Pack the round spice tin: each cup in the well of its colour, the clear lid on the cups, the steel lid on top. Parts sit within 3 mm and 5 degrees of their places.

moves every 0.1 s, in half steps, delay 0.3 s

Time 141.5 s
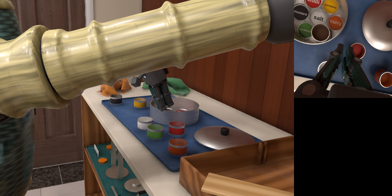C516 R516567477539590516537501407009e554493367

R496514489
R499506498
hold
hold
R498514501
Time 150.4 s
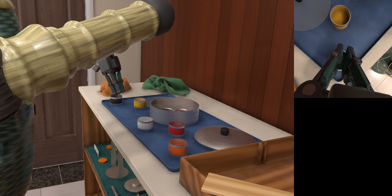C516 R470576551534591475440500420009e506499463

hold
hold
R500500500500500500518
hold
hold
hold
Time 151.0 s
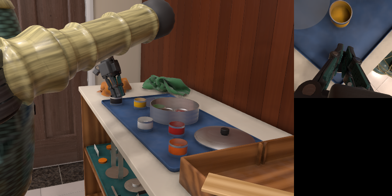C516 R470579551534591475440500420009e506500463

R500496500
R500474498
R503450497500502500500
R516430493500506500500
R532424487500512500500
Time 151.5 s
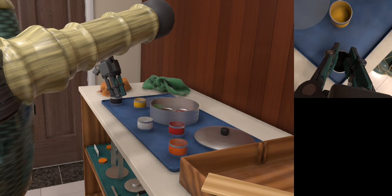C516 R470578551534591475440500420025e506499463

R552442477498516500500
R569466469498516500500e526456461
R585486462500518500500e533460454
R591494460500522500500e542480452
R594500458500522500500e548498452
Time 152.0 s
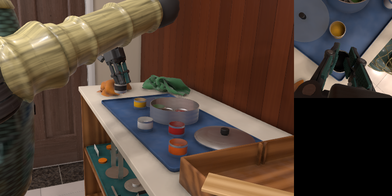C516 R477563548532591472434500425025e509491457

R594500458500522500500e538482451
R594500456498522500500e527470455
R590496459498520500500e526478459
R587500463500518500500
R580504465500514500500
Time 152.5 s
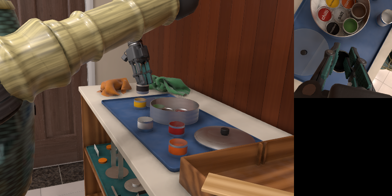C516 R501561537526591466420500439025e520484444

R555510476500510500500
R527514488500506498500
R509510496
hold
hold
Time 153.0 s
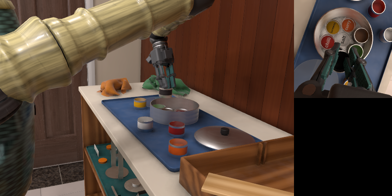C516 R523562527520591463412499452025e528483434

hold
R498518501
R498536501
R498548501
R498546500
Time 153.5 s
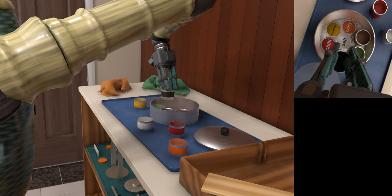C516 R524563527520591463412500453025e528484433

R498538500
R498532500
R500522500
R500512500
R498504500
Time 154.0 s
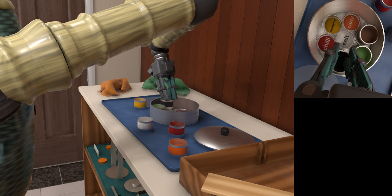C516 R524574527520590462412500453025e529489435

hold
hold
R500500500
R500500500500500500490
R500500500500500500490
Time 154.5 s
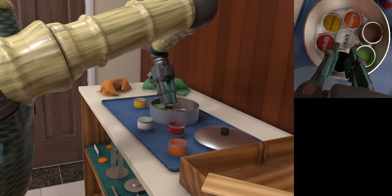C516 R524578527520591463412500453025e529491436

R500500500500500500490
R500500500500500500491
hold
hold
R500496500
R500476500
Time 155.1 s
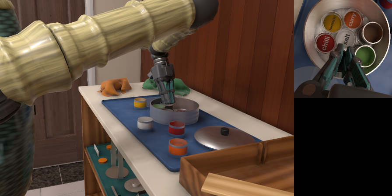C516 R524578527520591463412500453009e529491435

R499454496
R489448477500504500500
R478458454500510500500
R469478429500514500500
R461492411500518502500
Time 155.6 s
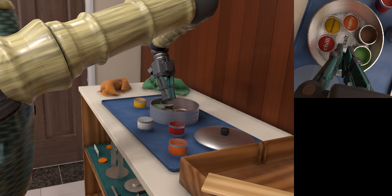C516 R523571526520591463411500453009e529488434

R457498404498520501500
R457496402498522500500
R455498401498522501500
R457498404500522502500
R459504410500520502500
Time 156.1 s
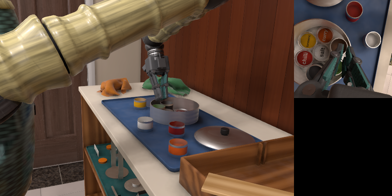C516 R514567504515591460406501467009e535479420

R463508420498518501500e519496445
R472514442498512501500
R485518468498508501500
R494514488
hold
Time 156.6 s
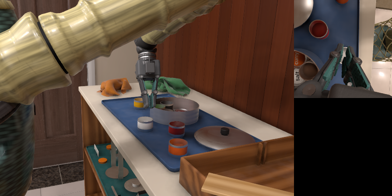C516 R503568481507591458401500484009e540474402

R498500500500500500500
hold
R500502500
R497514503
R495528505
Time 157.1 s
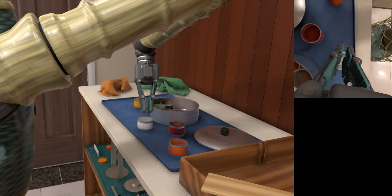C516 R502570478506590458401500486009e541475400

R495532505
R497528503
R498522500
R498514500
R498506500
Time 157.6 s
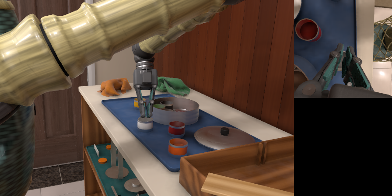C516 R501576479506590457401500486009e542477402

hold
hold
hold
R500500500500500500518
hold
hold
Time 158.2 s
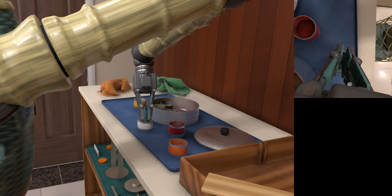C516 R501579479506590458401500486009e542479403

hold
R500486500
R500462502
R504440507502502500500
R511428515500508500500
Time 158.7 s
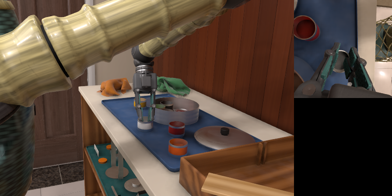C516 R501579479506590458401500486025e542479403

R523434526500510500500
R534454541500510500500e494492509
R545474555500512500500e496508526
R556492568499516498500e495518540
R563502574499516498500e491522547
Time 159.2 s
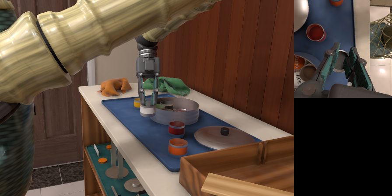C516 R504564482504591458400500490025e540472400

R562504576500516500500e490526551
R561502574502514499500e488526551
R556504568500512498500
R545508555500510498500
R527516535
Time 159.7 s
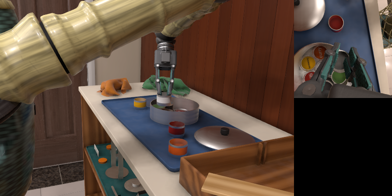C516 R520560502497590458400499506025e537478413

R513516515500502498500
hold
hold
hold
hold
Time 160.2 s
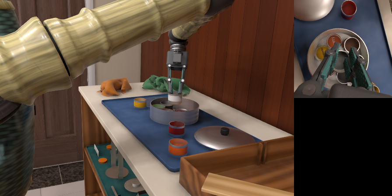C516 R529563512494590458401500513025e536483421

R500520500
R498538501
R498550501
R498550500
R500542500
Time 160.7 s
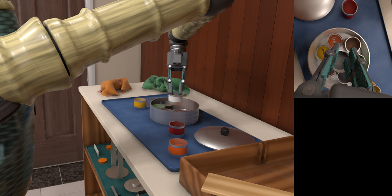C516 R529566512495591458401500512025e536485421

R500534500
R500522500
R500512500
R500508500
hold
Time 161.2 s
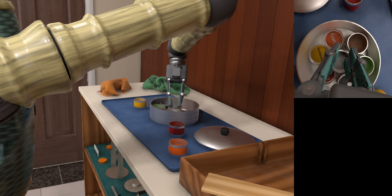C516 R529577513495590458401500512025e537489423

hold
R500506500500500500490
R500506500500500500490
R500506500500500500490
R500506500500500500491
hold
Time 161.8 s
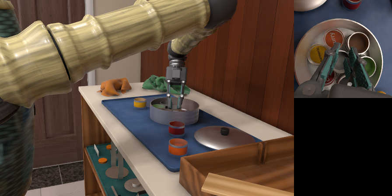C516 R529578512495590457401500512019e537490423

R501504502502500500497
hold
R501502504502500500503
R501490504
R501470504
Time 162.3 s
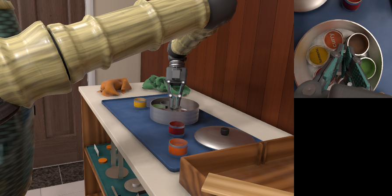C516 R529578512495590457401500512007e537490423

R499454494
R499448479500502498500
R498460456500506500500
R498478430500512500500
R498492411500516500500
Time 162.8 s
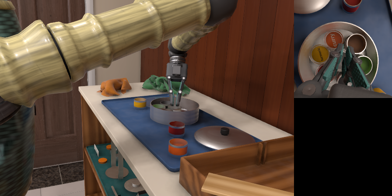C516 R529571511495590458401500513009e537485420

R499496405500516500500
R497500405500518502500
R495500406500518502500
R496502409500516500500
R497506417500514500500
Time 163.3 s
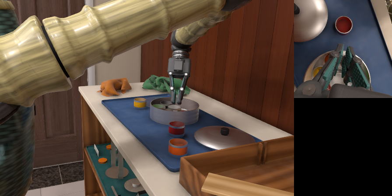C516 R528567490490591459403500524009e544479398

R498512438498510501500e516508440
R498518463498506501500e512512466
R500516484
R499506496500502500500
hold
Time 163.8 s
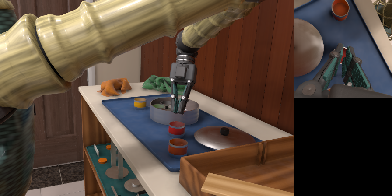C516 R527569470485591461407500536009e547477381

hold
hold
R497514503
R494526507498500500500
R494532507
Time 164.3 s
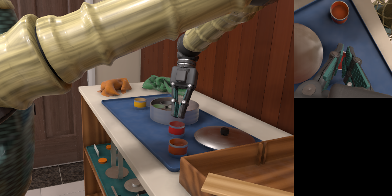C516 R527571468484591461407500537009e548478379

R497528505
R498522501
R498514500
hold
hold
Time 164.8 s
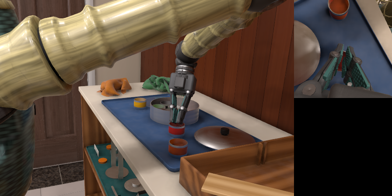C516 R526578469484590460407500537009e549482382

hold
hold
R500500502500500500518
hold
hold
hold
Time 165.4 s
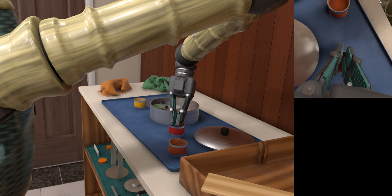C516 R526579469484591461407500537009e549482382

R500496500
R500476500
R501450504
R503430515500504500500
R505426530500508500500
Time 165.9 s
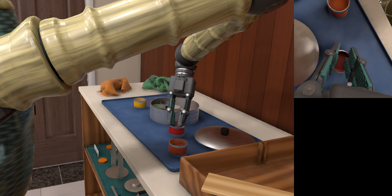C516 R526578469484590460407500537025e549481382

R507444549500510500500
R511468568498510500500
R515488586498510500500
R516498598500512500500
R518502601500514500500
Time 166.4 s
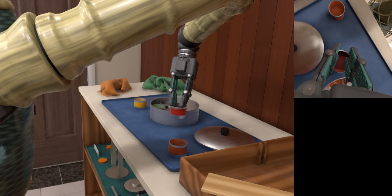C516 R527563476482591462409500542025e546475384

R518502599500514500500
R518504601500512498500
R516504598500512498500
R515504594502510499500
R516506584502508499500
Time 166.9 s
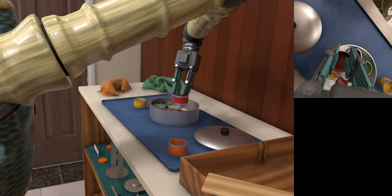C516 R532561501477590463415500552025e541479407

R509514558500506498500
R504516534500504498500
R503512513
R501504502
R500500498502500500500
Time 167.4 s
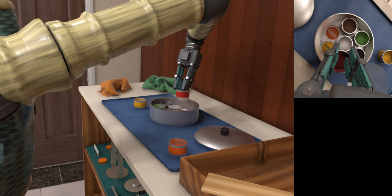C516 R536562524474590465420500560025e533488428

hold
hold
R498502501
R498516501
R498532500
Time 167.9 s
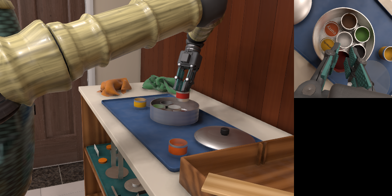C516 R537564526474590466420500560025e533489430

R498544500
R498544500
R498538500
R500530500
R500520500
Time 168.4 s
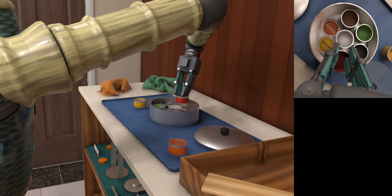C516 R536571526474590466420500560025e534494431

R500512500
hold
R500502500
hold
hold
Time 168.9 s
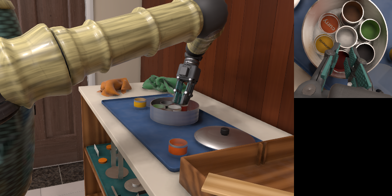C516 R536577526474590466420500560025e534496431

R500502500502500500490
R500502500502500500490
R500502500500500500490
R498500500500500500491
hold
hold
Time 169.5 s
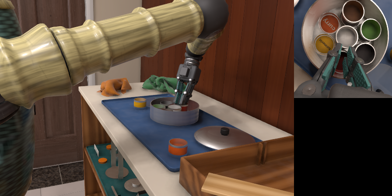C516 R537578526474591467420499560016e535496430

R500488500
R500468502
R491454504500504500500
R473452508498508500500
R451464515498516500500
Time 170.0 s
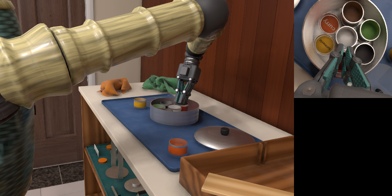C516 R537576526474591467420499560008e535496430

R425482524500524500500
R412494527500528500500
R411498529500532500500
R411498529500534500500
R413500529500532500500
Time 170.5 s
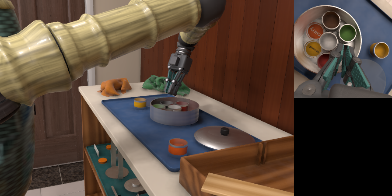C516 R521567531469591471431500573008e532489431

R416502528500530500500
R420506527500528502500
R438512520500522502500
R464518512502512500500
R485514505502506500500
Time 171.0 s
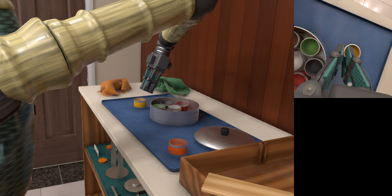C516 R500567538463591480453501588008e529485434

R496506501
hold
R500500500
hold
R498508501
R497520505
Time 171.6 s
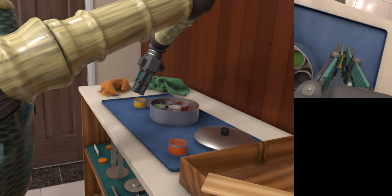C516 R493570540461590484461500592008e527485436

R497530505
R497532503
R498526501
R500516500
R500508500
